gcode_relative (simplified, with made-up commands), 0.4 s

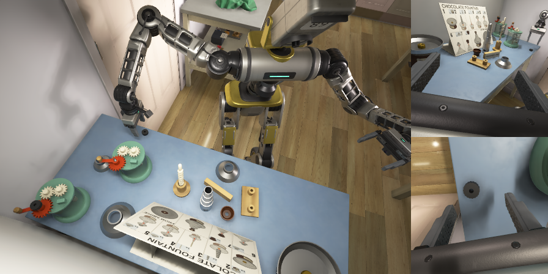R 143 -562 77, 2 5 -100, 97 -23 0, 72. L 393 307 236, 27 -96 -7, -96 -26 -8, 110. Base. Camera 721 -334 926, -52 6 -85, 6 100 4

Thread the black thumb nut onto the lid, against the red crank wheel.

T1 G91 G1 X-6.1 Y11.7 Z-13.0 A-2.8 B1.1 C6.9 S72.1
